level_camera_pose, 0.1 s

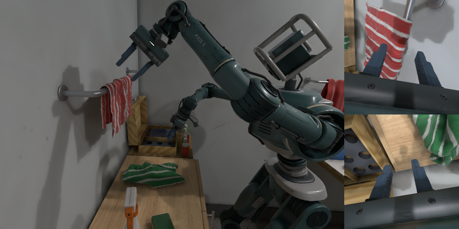R 4 430 979, -45 89 1, -4 -1 -100, 34. L -130 55 601, -70 71 2, -71 -70 2, 50. Base. Camera 585, 1 30 95, 100 -3 0
R501608495455589501496499400034 L468514400430571502429430502050 B500500500

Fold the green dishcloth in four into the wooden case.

R506609498457590500496499400034
